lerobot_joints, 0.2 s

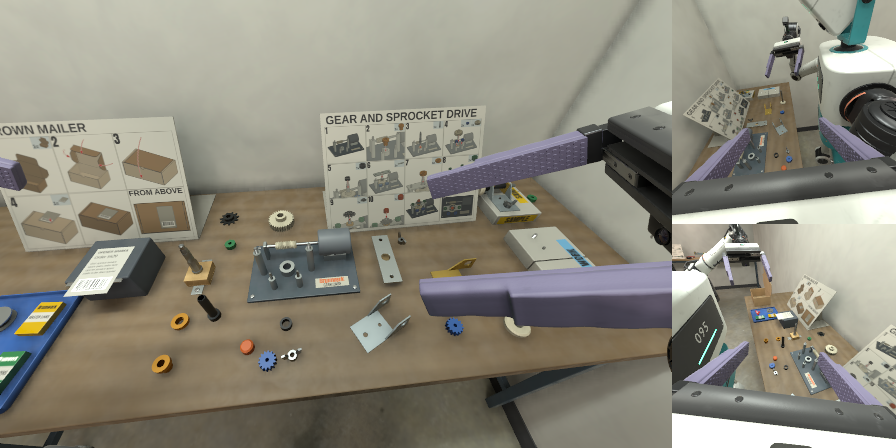R joints 52 33 -3 138 -74 94 14, 299 -63 1213, 13 86 -49, 97 -20 -10, 128. L joints 98 119 -62 124 -17 87 -53, 223 279 1244, 22 -86 -46, -97 -24 -1, 128. Torso joints 386. Base. Head 6 45. Camera 151 8 1357, 70 7 -71, 10 -99 0
{"right_j1.pos": 51.9, "right_j2.pos": 33.0, "right_j3.pos": -2.8, "right_j4.pos": 138.3, "right_j5.pos": -73.8, "right_j6.pos": 94.1, "right_j7.pos": 14.1, "right_grip.pos": 100, "left_j1.pos": 98.2, "left_j2.pos": 119.0, "left_j3.pos": -61.6, "left_j4.pos": 123.6, "left_j5.pos": -16.6, "left_j6.pos": 86.8, "left_j7.pos": -53.0, "left_grip.pos": 100, "t1.pos": 386.1, "forward.pos": 0.0, "left.pos": 0.0, "turn_left.pos": 0.0, "pan.pos": 6.0, "tilt.pos": 45.2}

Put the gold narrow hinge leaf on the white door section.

{"right_j1.pos": 52.0, "right_j2.pos": 33.0, "right_j3.pos": -2.9, "right_j4.pos": 138.2, "right_j5.pos": -73.8, "right_j6.pos": 94.1, "right_j7.pos": 14.1, "right_grip.pos": 100, "left_j1.pos": 98.3, "left_j2.pos": 119.2, "left_j3.pos": -61.7, "left_j4.pos": 123.5, "left_j5.pos": -16.6, "left_j6.pos": 87.0, "left_j7.pos": -53.1, "left_grip.pos": 100, "t1.pos": 386.1, "forward.pos": 0.0, "left.pos": 0.0, "turn_left.pos": -2.0, "pan.pos": 6.0, "tilt.pos": 45.2}
